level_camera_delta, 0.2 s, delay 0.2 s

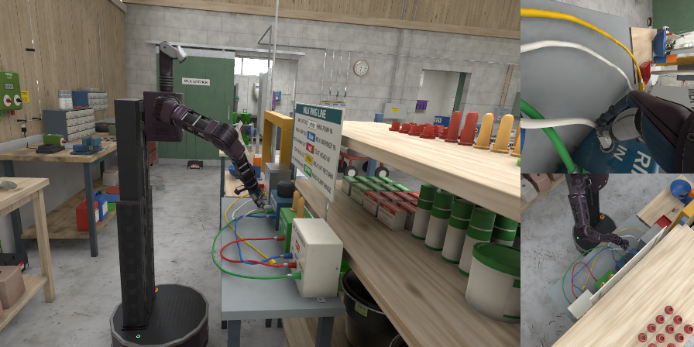R 34 519 1423, 60 79 -11, -17 26 95, 0, tips 14 33 106, 23 45 106, 5 38 103, -8 34 53, -18 33 48. Base. Camera 1431, 1 24 97, 100 -6 0

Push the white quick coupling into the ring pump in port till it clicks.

R509498499500499499500t500511497i495489496m501501501r500500500l500500499 B500500500
